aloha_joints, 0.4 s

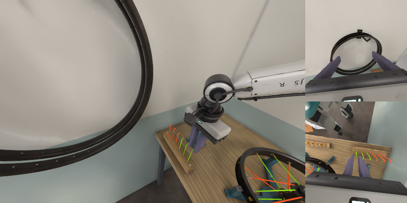R joints 128 33 -127 115 -65 66 -52, 399 -149 1013, 0 0 -100, 89 46 0, 18. L joints 52 143 52 85 -46 113 -126, 74 289 1564, 93 14 -34, 23 -94 26, 128. Torso joints 404. Base. Head 3 34. Camera 158 4 1391, 82 4 -57, 5 -100 0
[0.899, 2.501, 0.899, 1.485, -0.800, 1.969, -2.205, 1.00, 2.239, 0.572, -2.218, 2.001, -1.134, 1.155, -0.899, 0.14, 0.404, 0.000, 0.000, 0.000, 0.049, 0.601]

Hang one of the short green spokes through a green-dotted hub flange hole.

[0.899, 2.501, 0.899, 1.486, -0.800, 1.969, -2.204, 1.00, 2.224, 0.566, -2.224, 2.000, -1.148, 1.141, -0.893, 0.14, 0.404, 0.000, 0.000, 0.000, 0.050, 0.601]
